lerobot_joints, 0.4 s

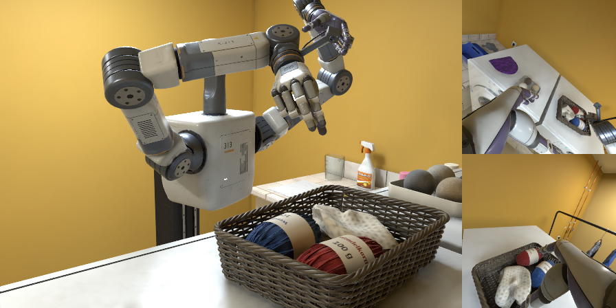R joints -24 134 54 102 76 -97 113, 553 -353 1528, 48 -9 -87, 31 -92 26, 96, tips 15 -12 123, 23 104 125, 7 107 125, -10 40 66, -21 39 60. L joints 135 45 -56 101 108 -92 126, 360 93 1700, 17 -89 -42, -90 -31 30, 96, tips 15 12 123, 21 -106 124, 4 -106 125, -13 -107 122, -28 -104 102. Torso joints 879. Camera 879 -1078 1651, -57 79 -22, 81 58 1
{"right_j1.pos": -24.4, "right_j2.pos": 134.0, "right_j3.pos": 54.3, "right_j4.pos": 101.6, "right_j5.pos": 75.6, "right_j6.pos": -96.9, "right_j7.pos": 113.0, "right_grip.pos": 100, "right_thumb_x.pos": 15.0, "right_thumb_y.pos": -12.1, "right_thumb_z.pos": 123.0, "right_index_x.pos": 23.3, "right_index_y.pos": 103.8, "right_index_z.pos": 125.0, "right_middle_x.pos": 6.5, "right_middle_y.pos": 106.6, "right_middle_z.pos": 125.3, "right_ring_x.pos": -9.7, "right_ring_y.pos": 40.4, "right_ring_z.pos": 66.3, "right_little_x.pos": -21.0, "right_little_y.pos": 38.7, "right_little_z.pos": 59.9, "left_j1.pos": 134.8, "left_j2.pos": 45.5, "left_j3.pos": -56.5, "left_j4.pos": 101.4, "left_j5.pos": 107.7, "left_j6.pos": -91.6, "left_j7.pos": 126.2, "left_grip.pos": 100, "left_thumb_x.pos": 15.0, "left_thumb_y.pos": 12.0, "left_thumb_z.pos": 123.1, "left_index_x.pos": 21.1, "left_index_y.pos": -105.6, "left_index_z.pos": 124.2, "left_middle_x.pos": 4.0, "left_middle_y.pos": -106.2, "left_middle_z.pos": 125.3, "left_ring_x.pos": -12.6, "left_ring_y.pos": -106.9, "left_ring_z.pos": 121.5, "left_little_x.pos": -28.2, "left_little_y.pos": -104.4, "left_little_z.pos": 102.2, "t1.pos": 879.3}

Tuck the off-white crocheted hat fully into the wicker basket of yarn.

{"right_j1.pos": -21.8, "right_j2.pos": 134.0, "right_j3.pos": 55.0, "right_j4.pos": 102.6, "right_j5.pos": 77.6, "right_j6.pos": -99.2, "right_j7.pos": 112.3, "right_grip.pos": 100, "right_thumb_x.pos": 15.3, "right_thumb_y.pos": -13.0, "right_thumb_z.pos": 123.0, "right_index_x.pos": 23.3, "right_index_y.pos": 105.7, "right_index_z.pos": 124.7, "right_middle_x.pos": 6.3, "right_middle_y.pos": 107.4, "right_middle_z.pos": 124.6, "right_ring_x.pos": -9.8, "right_ring_y.pos": 40.7, "right_ring_z.pos": 66.4, "right_little_x.pos": -20.8, "right_little_y.pos": 38.6, "right_little_z.pos": 59.9, "left_j1.pos": 134.8, "left_j2.pos": 45.5, "left_j3.pos": -56.5, "left_j4.pos": 101.3, "left_j5.pos": 107.7, "left_j6.pos": -91.6, "left_j7.pos": 126.2, "left_grip.pos": 100, "left_thumb_x.pos": 15.0, "left_thumb_y.pos": 12.0, "left_thumb_z.pos": 123.1, "left_index_x.pos": 21.1, "left_index_y.pos": -105.6, "left_index_z.pos": 124.2, "left_middle_x.pos": 4.0, "left_middle_y.pos": -106.2, "left_middle_z.pos": 125.3, "left_ring_x.pos": -12.6, "left_ring_y.pos": -106.9, "left_ring_z.pos": 121.5, "left_little_x.pos": -28.2, "left_little_y.pos": -104.4, "left_little_z.pos": 102.2, "t1.pos": 879.3}
